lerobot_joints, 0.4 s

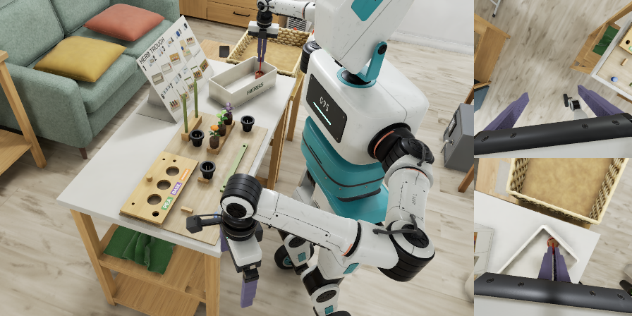R joints 89 129 -99 71 -86 82 -120, 11 -757 915, 0 0 -100, -89 46 0, 4. L joints 106 51 -90 84 -81 103 -146, 505 327 1088, 0 0 -100, 0 -100 0, 128. Torso joints 393. Base. Camera 673 738 1874, -25 -67 -70, -95 32 4
{"right_j1.pos": 89.1, "right_j2.pos": 128.8, "right_j3.pos": -98.6, "right_j4.pos": 71.3, "right_j5.pos": -86.5, "right_j6.pos": 81.6, "right_j7.pos": -120.2, "right_grip.pos": 3, "left_j1.pos": 105.6, "left_j2.pos": 51.5, "left_j3.pos": -89.7, "left_j4.pos": 84.0, "left_j5.pos": -81.5, "left_j6.pos": 103.4, "left_j7.pos": -146.4, "left_grip.pos": 100, "t1.pos": 393.2, "forward.pos": 0.0, "left.pos": 0.0, "turn_left.pos": 0.0}

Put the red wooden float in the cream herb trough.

{"right_j1.pos": 89.3, "right_j2.pos": 128.7, "right_j3.pos": -98.8, "right_j4.pos": 71.2, "right_j5.pos": -86.5, "right_j6.pos": 81.3, "right_j7.pos": -120.2, "right_grip.pos": 21, "left_j1.pos": 105.6, "left_j2.pos": 51.5, "left_j3.pos": -89.7, "left_j4.pos": 84.0, "left_j5.pos": -81.5, "left_j6.pos": 103.4, "left_j7.pos": -146.4, "left_grip.pos": 100, "t1.pos": 393.2, "forward.pos": -0.2, "left.pos": 0.0, "turn_left.pos": 0.0}
